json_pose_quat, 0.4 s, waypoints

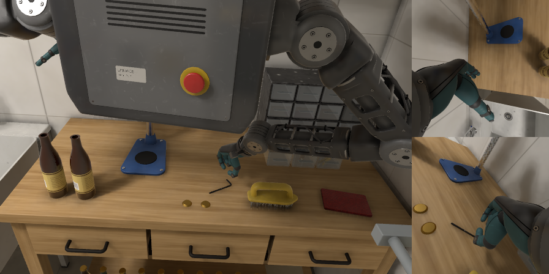R 286 -119 968, -1 0 -100, 76 64 -1, 9, tips 18 30 106, 18 65 108, 6 43 75, -10 40 66. L 378 493 1226, -31 49 -82, -63 54 56, 96, tips 15 12 123, 21 -106 124, 4 -106 125, -13 -107 122. Base. Camera -546 -141 1620, 84 10 -53, 16 -99 6
{"right": {"position": [0.286, -0.119, 0.968], "rotation": [0.002, -0.421, -0.907, 0.002], "gripper": 0.009, "thumb": [0.018, 0.030, 0.106], "index": [0.018, 0.065, 0.108], "middle": [0.006, 0.043, 0.075], "ring": [-0.010, 0.040, 0.066]}, "left": {"position": [0.378, 0.493, 1.226], "rotation": [0.048, 0.377, -0.875, -0.299], "gripper": 0.096, "thumb": [0.015, 0.012, 0.123], "index": [0.021, -0.106, 0.124], "middle": [0.004, -0.106, 0.125], "ring": [-0.013, -0.107, 0.122]}, "base": [0.000, 0.000, 0.000]}

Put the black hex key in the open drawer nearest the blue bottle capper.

{"right": {"position": [0.279, -0.107, 0.893], "rotation": [0.002, -0.425, -0.905, 0.002], "gripper": 0.010, "thumb": [0.018, 0.029, 0.106], "index": [0.018, 0.064, 0.108], "ring": [-0.010, 0.040, 0.067]}, "left": {"position": [0.378, 0.494, 1.226]}}
